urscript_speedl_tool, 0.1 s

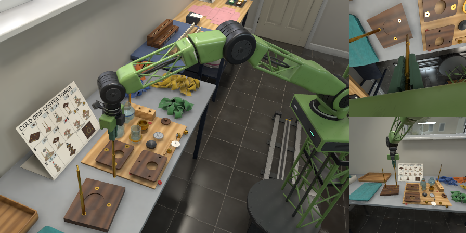R -153 851 885, 1 100 0, 31 0 95, 9. Base. Camera 1189, 7 63 78, 99 -10 0

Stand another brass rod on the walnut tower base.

speedl(in_tool([-0.013, -0.251, 0.053, 0.02, -0.03, -1.31]), a=5)
rq_move(254)
set_base([0.000, 0.000, 0.00])
